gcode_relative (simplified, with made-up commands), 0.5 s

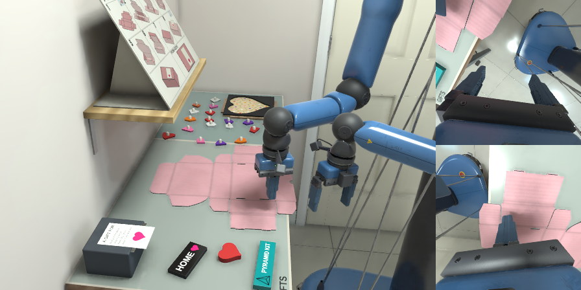R 437 -33 56, 1 -1 -100, 100 0 1, 0. L 298 46 61, 7 0 -100, -99 -14 -7, 94. Base. Camera 784 853 704, -19 -86 -47, -98 21 1

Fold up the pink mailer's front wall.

T1 G91 G1 X0.0 Y0.0 Z0.0 A0.0 B0.0 C0.0 S0.3
M100 (base) 55.6 -66.8 -12.7
